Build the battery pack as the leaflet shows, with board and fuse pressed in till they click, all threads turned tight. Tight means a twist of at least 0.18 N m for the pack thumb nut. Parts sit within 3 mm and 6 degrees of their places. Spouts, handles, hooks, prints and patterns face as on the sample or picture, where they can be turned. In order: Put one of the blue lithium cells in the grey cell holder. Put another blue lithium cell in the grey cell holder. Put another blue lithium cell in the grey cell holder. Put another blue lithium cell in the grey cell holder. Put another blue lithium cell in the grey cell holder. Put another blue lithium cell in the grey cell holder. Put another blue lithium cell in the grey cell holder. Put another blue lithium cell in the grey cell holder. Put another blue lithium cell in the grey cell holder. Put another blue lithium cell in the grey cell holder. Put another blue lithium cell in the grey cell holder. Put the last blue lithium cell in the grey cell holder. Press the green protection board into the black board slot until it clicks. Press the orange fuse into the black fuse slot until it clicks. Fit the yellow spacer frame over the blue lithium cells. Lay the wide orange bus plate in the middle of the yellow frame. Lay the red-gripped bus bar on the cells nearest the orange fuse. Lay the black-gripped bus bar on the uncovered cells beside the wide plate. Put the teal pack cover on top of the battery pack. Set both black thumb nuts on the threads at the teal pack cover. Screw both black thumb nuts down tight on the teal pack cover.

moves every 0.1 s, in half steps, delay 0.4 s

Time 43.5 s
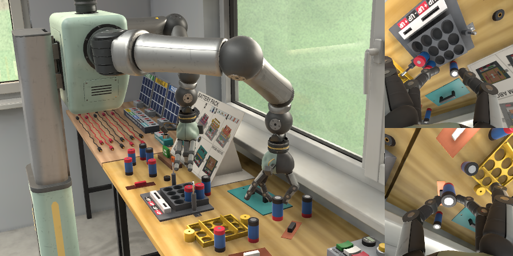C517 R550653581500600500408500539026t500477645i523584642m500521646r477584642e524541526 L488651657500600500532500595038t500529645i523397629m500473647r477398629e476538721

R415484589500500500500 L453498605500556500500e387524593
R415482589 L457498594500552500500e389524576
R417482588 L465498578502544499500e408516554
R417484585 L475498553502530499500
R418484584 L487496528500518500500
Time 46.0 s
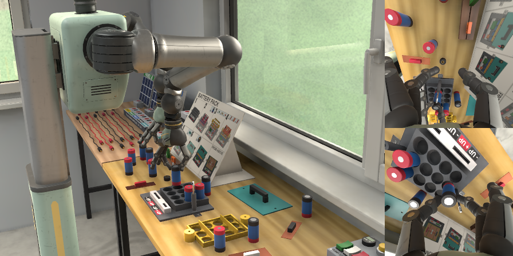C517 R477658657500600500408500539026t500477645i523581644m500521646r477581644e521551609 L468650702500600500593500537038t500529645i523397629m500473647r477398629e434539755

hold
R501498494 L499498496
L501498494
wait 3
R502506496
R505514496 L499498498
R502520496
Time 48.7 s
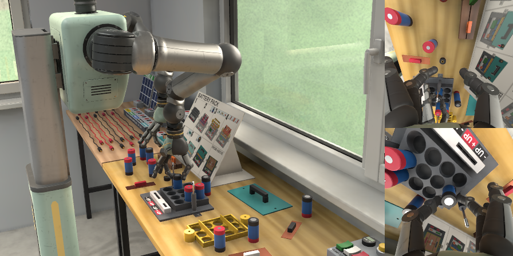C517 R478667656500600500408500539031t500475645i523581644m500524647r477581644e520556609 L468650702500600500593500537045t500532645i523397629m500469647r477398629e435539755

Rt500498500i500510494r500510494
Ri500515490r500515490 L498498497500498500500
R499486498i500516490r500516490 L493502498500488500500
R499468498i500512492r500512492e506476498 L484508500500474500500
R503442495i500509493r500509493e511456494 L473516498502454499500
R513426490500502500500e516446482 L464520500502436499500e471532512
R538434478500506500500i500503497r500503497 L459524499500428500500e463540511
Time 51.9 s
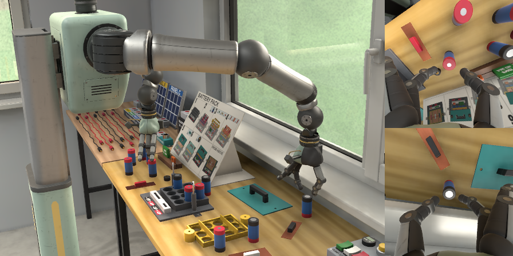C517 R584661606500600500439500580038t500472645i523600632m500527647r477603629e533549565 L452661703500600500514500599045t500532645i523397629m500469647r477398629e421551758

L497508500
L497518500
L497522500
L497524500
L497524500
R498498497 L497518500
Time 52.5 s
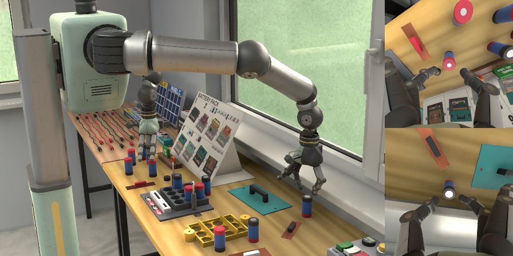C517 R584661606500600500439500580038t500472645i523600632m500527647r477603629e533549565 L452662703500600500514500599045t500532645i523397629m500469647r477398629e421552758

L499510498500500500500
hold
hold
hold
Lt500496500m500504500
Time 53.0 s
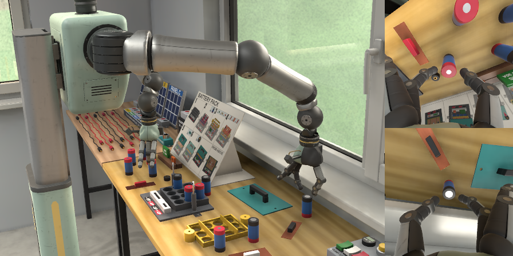C517 R584661606500600500439500580038t500472645i523600632m500527647r477603629e533549565 L452668703500600500514500599045t500532645i523397629m500469647r477398629e422555758

Lt500495500m500505500
Lt500495500m500506500
Lt500495500m500506500
Lt500495500m500506500
Lt500495500m500506500
Lt500495500m500506500
Lt500498499m500503499
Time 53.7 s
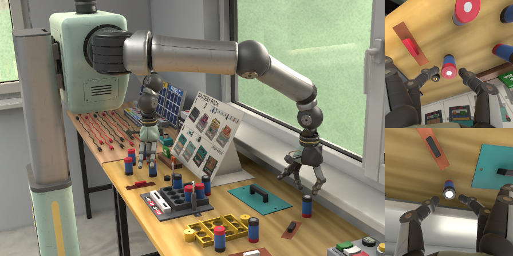C517 R584661606500600500439500580038t500472645i523600632m500527647r477603629e533549565 L452668703500600500514500599036t500528645i523397629m500474647r477398629e422555758

Lt500494498i500502501m500509497r500503503
Lt500490496i500505504m500515494r500505505
L499492498t500489496i500506505m500517493r500506505
L499482498t500489497i500506505m500517494r500506505
L501464494t500489497i500506505r500506505
L503442488i500506505r500507505
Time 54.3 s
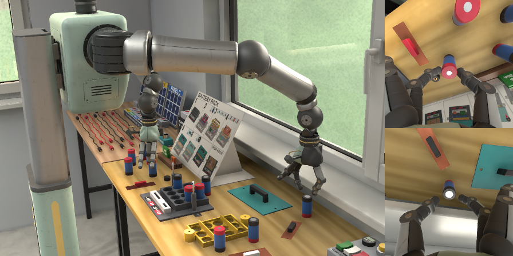C517 R584661606500600500439500580038t500472645i523600632m500527647r477603629e533549565 L452668703500600500514500599027t500524645i523400631m500479647r477399631e422555758

L512432463i500507505e544470491
L521438430i500507504r500505504e593476473
L533454406i500504503r500506503e630490449
L539468391i500504503r500505503e645496429
L541476384i500505503e644500408
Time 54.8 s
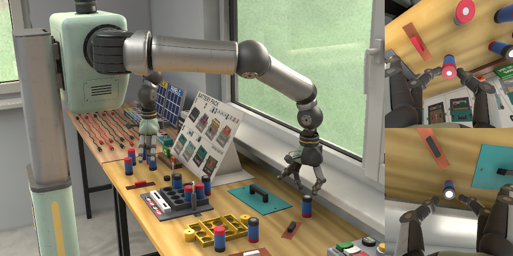C517 R584661606500600500439500580038t500472645i523600632m500527647r477603629e533549565 L453657699500600500514500599026t500523645i523408638m500480646r477409639e425550758

L540478382i500501500r500505502e637482390
L536478383e619472386
L538478384i500500499r500504502e600468378
L538478384i500504502r500504502e583464379
L540478385e564474384
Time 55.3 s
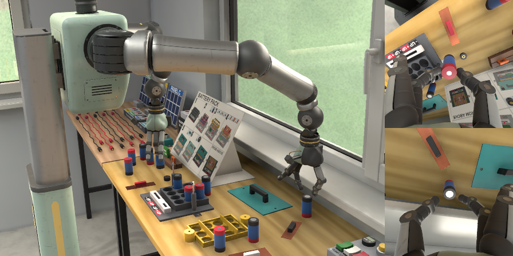C517 R584661606500600500439500580038t500472645i523600632m500527647r477603629e533549565 L464648671500600500514500599026t500523645i523416643m500480646r477416642e462547737

L538482389i500506503e547492397
L532494399e534506407
L525510422e522516427
L517530451e511526453
R497496502 L507544474
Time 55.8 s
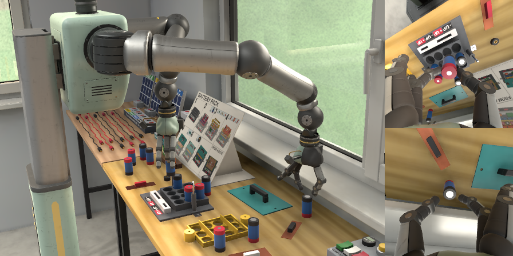C517 R584661605500600500439500580038t500472645i523600632m500527647r477603629e533549565 L476643640500600501514499599026t500523645i523418644m500480646r477421645e484540704

L501552489
L500548497
L498540501
L497526500
hold
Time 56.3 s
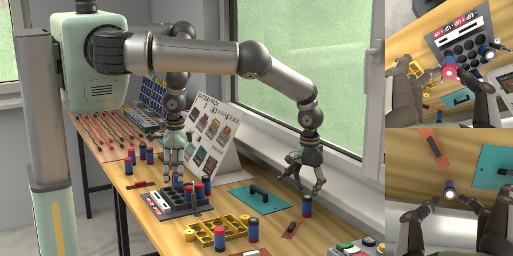C517 R584661605500600500439500580038t500472645i523600632m500527647r477603629e533549565 L481652626500600500514500599026t500523645i523421645m500480646r477422645e487548691

hold
hold
hold
hold
hold
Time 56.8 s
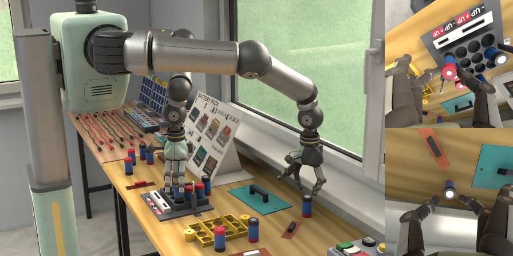C517 R584661605500600500439500580038t500472645i523600632m500527647r477603629e533549565 L481659626500600500514500599026t500523645i523421645m500480646r477422645e487552690

hold
hold
L497498502
L495498504
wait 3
R497506502t500497500m500503500 L497510502
R497516505t500496500 L497522502
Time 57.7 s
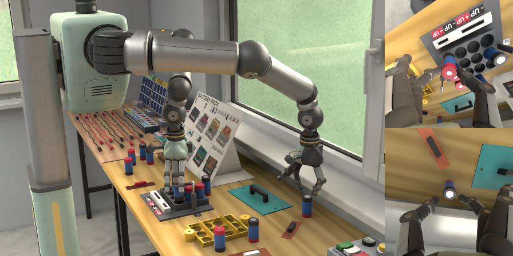C517 R584661605500600500439500580038t500472645i523600632m500527647r477603629e533549565 L480658627500600500514500599026t500523645i523421645m500480646r477422645e487552690

R497524505m500503500 L497526502
R497524502t500498500 L498524501
R496522501 L498520501
R497518500 L498516501
R496510501
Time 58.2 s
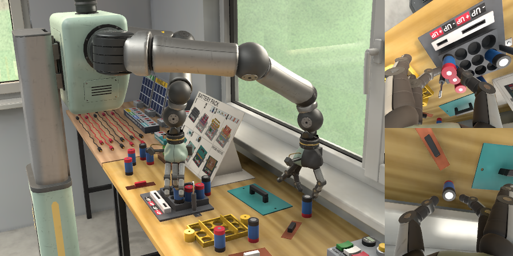C517 R584664606500600500440500580043t500469645i523600632m500530647r477603629e533552567 L480662627500600500514500599026t500523645i523421645m500479646r477422645e487555690

L496502501
hold
hold
L498498501
hold
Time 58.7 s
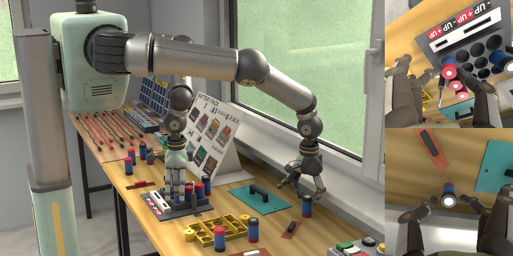C517 R584669606500600500439500580045t500468645i523600632m500530647r477603629e532555568 L480666627500600500514500599026t500523645i523421645m500479646r477422645e486558690

R497496502
hold
hold
R496496501
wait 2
Rt500504500i500503497m500496500 Lt500495499m500509498
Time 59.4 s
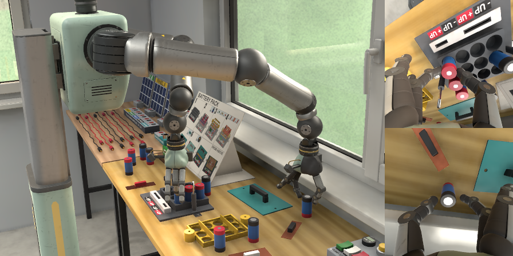C517 R584668607500600500439500580045t500468645i523600632m500530647r477603629e532555568 L480666627500600500514500599026t500523645i523421645m500479646r477422645e486558690

Rt500505500m500495500 Lt500499500m500501500
Rt500505500m500495500 Lt500501500m500499500
Rt500505500i500503497m500495500
Rt500505500m500495500 Lt500501500m500500499
Rt500505500m500495500 Lt500501500m500499500
Rt500505500m500495500 Lt500505500m500496500
Rt500501500m500499500 Lm500496500
Rt500504499i500503498m500493498r500498502 Lt500503500i500497499r500497499
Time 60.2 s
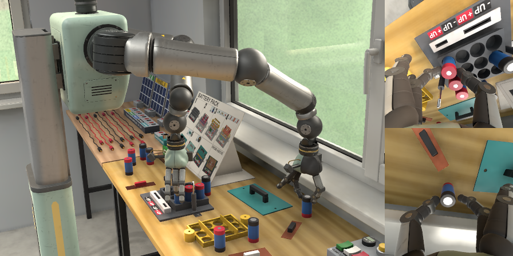C517 R584668607500600500439500580034t500473645i523599632m500524647r477603629e532555568 L480666627500600500514500599030t500525645i523421645m500477647r477422645e486558690

Rt500508497i500499500m500486495r500494505 Li500487493r500487493
Rt500511496i500496503m500483493 Li500485491r500482489
Ri500494505m500484494r500494505 Li500487491r500483489
R496490501t500512496i500494505m500483494r500494505 L497490500i500488492r500488491
R496476501i500493505r500494505 L496476501i500490493r500492494
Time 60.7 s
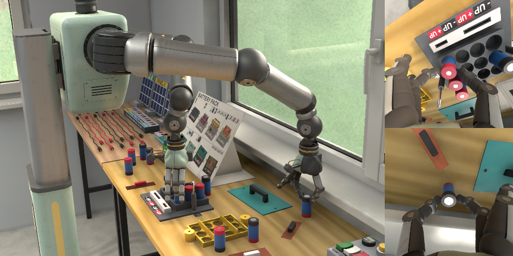C517 R584668606500600500439500580028t500476645i523600632m500522647r477602630e532555568 L480666627500600500514500599038t500529645i523419644m500473647r477420645e486558690

R483462508i500494504r500493505 L493458513500502500500r500495496e503466513
R460452521i500495503r500494504 L486442534500506500500i500496497
R433454537i500495503r500497502 L475442563500512500500
R408462551i500494503r500496502 L463460595500520500500
R394472560498500501500 L456478616500524500500
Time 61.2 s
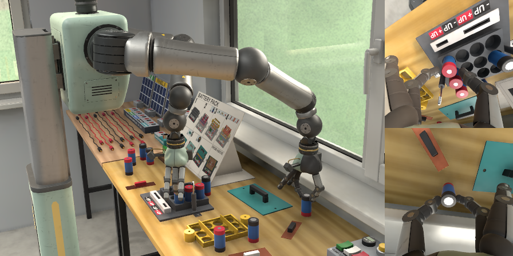C517 R583666607500600500439500580026t500477645i523591638m500521646r477593637e533551566 L480663627500600500514500599038t500529645i523399631m500473647r477400631e487554691

R390478563i500495502r500497502e501490512 L454484623500526500500r500499499e449466613
R391478562i500495502r500496502e503490523 L454486620501526502500e439468611
R392478559500500500500i500495502r500496502e501494527 L454488617501526502500e425474612
R392480559i500496502r500498501e500500538 L454488620500526500500e403474616
R390480561r500498501 L452486621500526500500e385472616
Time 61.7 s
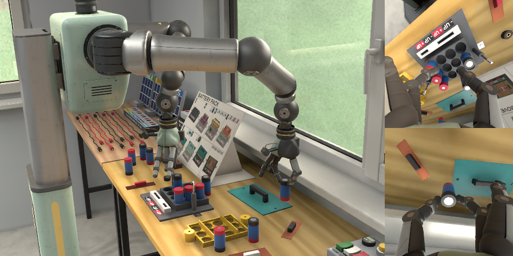C517 R561656619500600500440500580026t500477645i523584642m500521646r477586641e533545562 L472652649500600500530500595038t500529645i523398629m500473647r477398630e478543716

R388480562 L455488614500524500500e364490609
R390480561 L459494600500522500500e351518596
R393480558 L471502576502516499500e372534567
R394478560500500500500 L483508546503510500500e423532532
R393482558r500498501e480492592 L490512520
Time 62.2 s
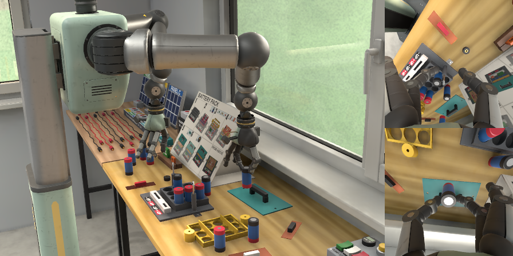C517 R532651635500600500440500580026t500477645i523578645m500521646r477583643e533544572 L459648682500600500552500585038t500529645i523397629m500473647r477399630e449537747

R395484554e474482597
R407492550e471494583
R427514537e474516564
R450532524
R471544512 L500498497
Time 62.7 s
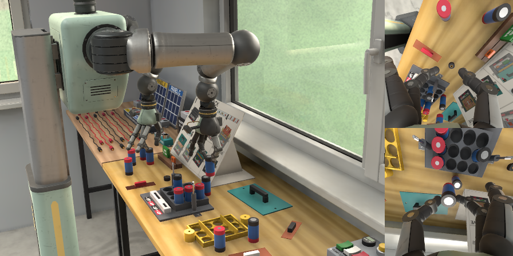C517 R502646652500600500440500580026t500477645i523578645m500521646r477581644e528543594 L453650697500600500561500579038t500529645i523397629m500473647r477399630e430543757

R488546504
R496542498
R499526496
R499508498500500500500
hold
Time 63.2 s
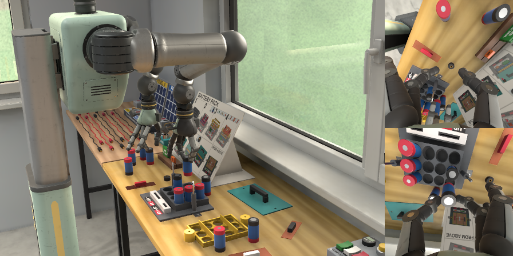C517 R487654660500600500440500580026t500477645i523578645m500521646r477580645e523550605 L454650697500600500561500579038t500529645i523397629m500473647r477399630e430543756

hold
hold
R500498497
hold
hold
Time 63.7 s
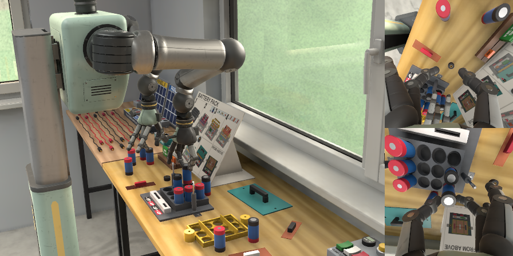C517 R487659660500600499440500580026t500477645i523578645m500521646r477580645e522552606 L454650697500600500561500579038t500529645i523397629m500473647r477399630e430543756

hold
hold
hold
R499500496 L501498494
R501500494
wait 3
R497504500
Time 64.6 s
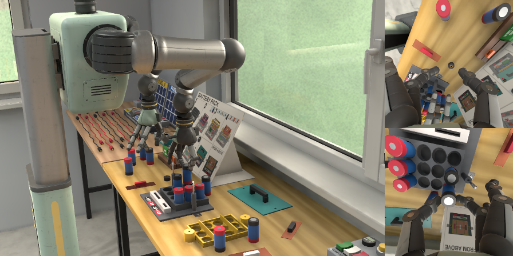C517 R487659660500600499440500580026t500477645i523578645m500521646r477580645e523553605 L454650697500600500561500579038t500529645i523397629m500473647r477399630e431543756

R498514501
R497520500
R499522498
R499520498
R499518498
R498514497
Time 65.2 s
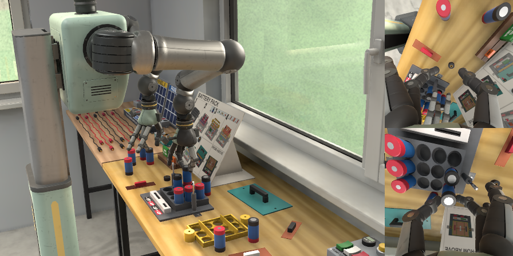C517 R487661660500600499440500580026t500477645i523578645m500521646r477580645e522554606 L454650697500600500561500579038t500529645i523397629m500473647r477399630e431543756

R499510496
R500504497
hold
hold
R499498498
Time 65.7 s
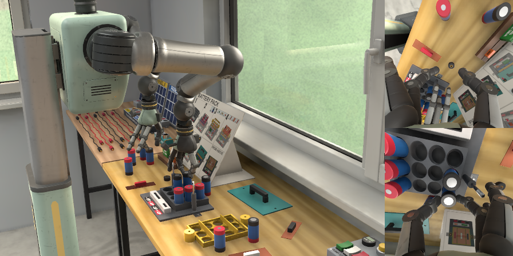C517 R487667660500600499440500580026t500477645i523578645m500521646r477580645e521558606 L454650697500600500561500579038t500529645i523397629m500473647r477399630e431543756

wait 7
Rt500508498m500489497
Rt500502499m500497499
Rt500499500m500501500
hold
Rt500499500
Rt500499500m500501500
Rt500497500m500503500
Rt500496500m500504500
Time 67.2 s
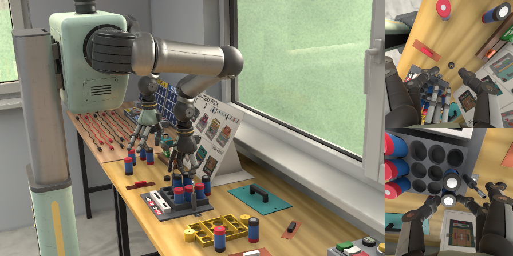C517 R487667660500600500440500580030t500475645i523578645m500522646r477580645e521558606 L454650697500600500561500579038t500529645i523397629m500473647r477399630e431543756

Rm500503500
Rt500498500i500510495m500502500r500509495
R499496498i500514492r500513492 L497498500500502500500
R499486498i500514492m500501500r500514492 L497498510
R499470496i500513491r500512491 L497498525500504500500e454510516
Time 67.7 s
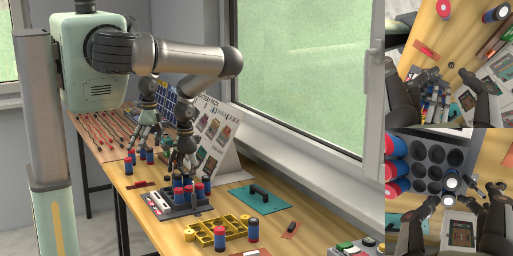C517 R487667660500600500440500580036t500472645i523578645m500526647r477580645e521558606 L454650697500600500561500579038t500529645i523397629m500473647r477399630e431543756

R501446492i500511492r500511492 L494498551500508500500e419514523
R505432486500498500500i500509493r500508493 L491498576500512500500e399502523
R514444463500494500500i500506495 L490498597502516499500e390492518
R529466437500490500500i500504497r500503498 L488498605502518499500e391494509
R543482413500486500500 L488496605500518500500e403496500
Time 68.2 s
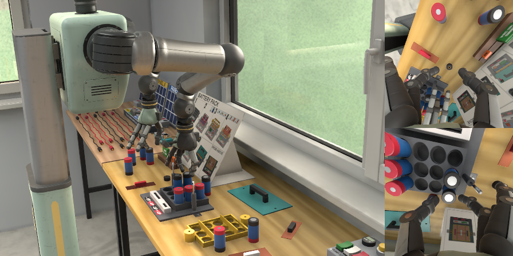C517 R487660659500600500440500580038t500471645i523595635m500527647r477597634e522554605 L453650703499600500564501577038t500529645i523397629m500473647r477399630e421544759

R548494396500482500500 L490496604500516500500e418498496
R549498391500482500500 L492496597502516499500e437500494
R552498391500482500500 L490498581502514499500e458500495
R550496392500482500500 L493498556502510499500
R551496389500482500500 L495498532
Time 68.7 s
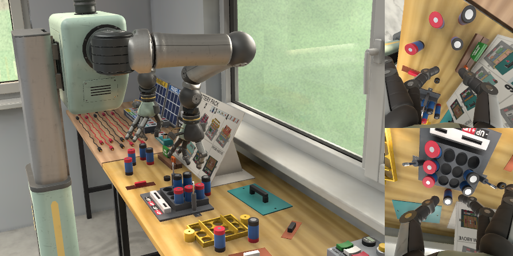C517 R496651642500600500432500573038t500471645i523602629m500527647r477603629e531545586 L450650732500600499575501566038t500529645i523397629m500473647r477399630e392543761

R551496389500482500500e493480384 L497498512
R551498389500482500500e483478387
R550496392500482500500
R547496392500482500500e462504380 L499498498500502500500
R549496391499482498500e452510383
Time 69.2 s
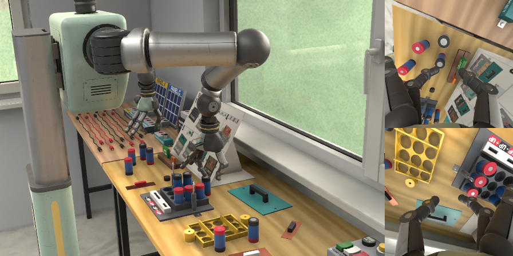C517 R510651612500600500420500560038t500471645i523602629m500527647r477603629e533540553 L448650746500600500580500560038t500529645i523397629m500473647r477399630e385543759

R549498391499484498500e446508392
R544496400500484500500e445512406
R539496414500486500500e452510429
R526500442497490500500
R515498468499494498500
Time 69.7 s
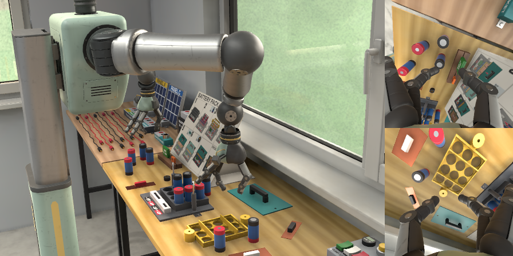C517 R524650583500600500411500546038t500471645i523602629m500527647r477603629e521540520 L448650746500600499580500560038t500529645i523397629m500473647r477399630e385544759

R506498485
hold
hold
hold
L499498498
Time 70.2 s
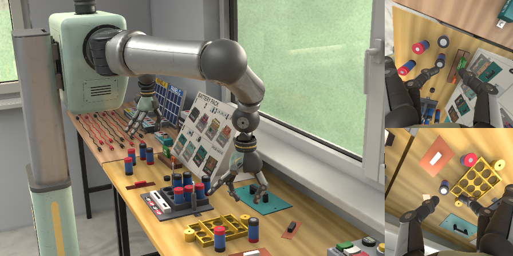C517 R531650569500600500408500539038t500471645i523602629m500527647r477603629e512541508 L449650746500600500580500560038t500529645i523397629m500473647r477399630e385543759

hold
hold
R498500501
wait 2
R499498498
B495500500
B482499500
B466499500
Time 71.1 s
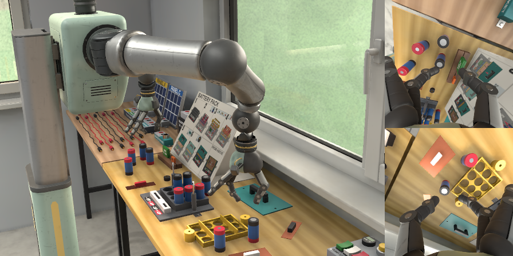C517 R531650570500600500408500539038t500471645i523602629m500527647r477603629e513541508 L449650746500600500580500560038t500529645i523397629m500473647r477399630e385543759

B455499501
B454499501
B463499500
B479499500
hold
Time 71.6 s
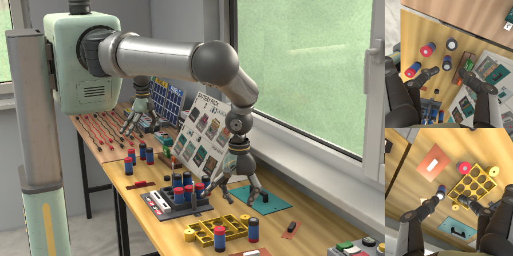C517 R520650565500600500408500539038t500471645i523602629m500527647r477603629e501541503 L437650741500600499580500560038t500529645i523397629m500473647r477399630e372544754

hold
hold
hold
hold
hold
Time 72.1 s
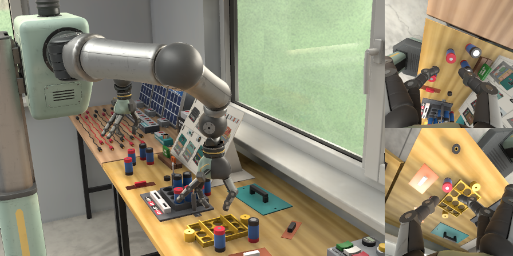C517 R510650561500600500408500539038t500471645i523602629m500527647r477603629e492541499 L428650736500600500580500560038t500529645i523397629m500473647r477399630e364543750

hold
hold
hold
hold
L497506500t500503500m500497500
